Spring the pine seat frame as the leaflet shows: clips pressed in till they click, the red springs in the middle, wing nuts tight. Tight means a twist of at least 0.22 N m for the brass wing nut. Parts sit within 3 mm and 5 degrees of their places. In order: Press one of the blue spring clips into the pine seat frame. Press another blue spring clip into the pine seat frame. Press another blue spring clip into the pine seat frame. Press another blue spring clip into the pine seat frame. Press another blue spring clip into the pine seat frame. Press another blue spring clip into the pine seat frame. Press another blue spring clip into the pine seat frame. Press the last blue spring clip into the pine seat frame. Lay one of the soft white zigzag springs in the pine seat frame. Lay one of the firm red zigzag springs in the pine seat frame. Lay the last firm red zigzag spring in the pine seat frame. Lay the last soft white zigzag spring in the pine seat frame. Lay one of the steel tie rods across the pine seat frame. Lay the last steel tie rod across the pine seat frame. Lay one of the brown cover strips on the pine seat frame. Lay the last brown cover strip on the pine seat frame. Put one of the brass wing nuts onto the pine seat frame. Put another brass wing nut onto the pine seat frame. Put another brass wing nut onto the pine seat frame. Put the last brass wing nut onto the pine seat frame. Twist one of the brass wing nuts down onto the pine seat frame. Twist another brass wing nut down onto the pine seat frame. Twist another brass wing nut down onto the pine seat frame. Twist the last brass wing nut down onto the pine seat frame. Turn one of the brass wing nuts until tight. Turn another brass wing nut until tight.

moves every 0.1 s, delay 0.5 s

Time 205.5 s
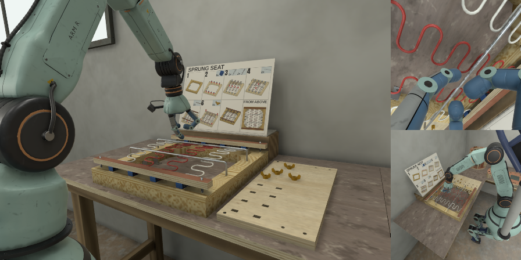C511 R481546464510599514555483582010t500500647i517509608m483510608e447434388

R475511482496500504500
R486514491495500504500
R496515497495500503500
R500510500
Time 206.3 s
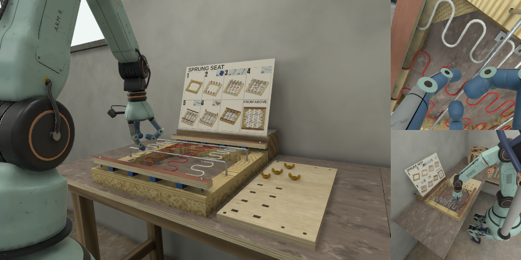C511 R454551445501600501556498583010t500500647i517509608m483510608e441430381

R500505500500501501500
R500509500
R500510500
R500507500
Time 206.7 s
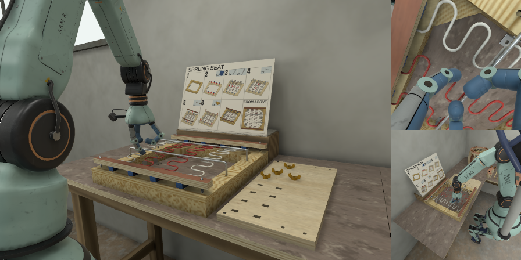C511 R454552445500600500556500583010t500500647i517509608m483510608e441431382

R502503499
R504501497
R505500497
R504500497
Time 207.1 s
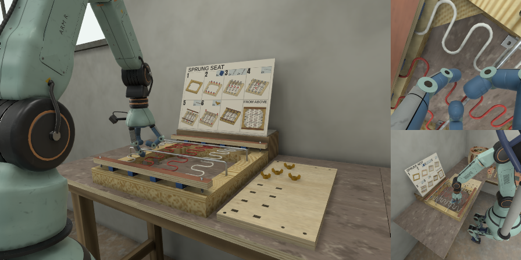C511 R454556445499600500557501582010t500500647i517509608m483510608e442432385

hold
R501500500
R500499501
R498497501
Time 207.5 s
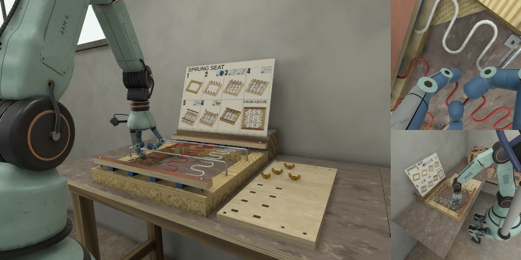C511 R455556444499600500557501582010t500500647i517509608m483510608e442432385

R498492501
R500488501
R500491500
hold
hold
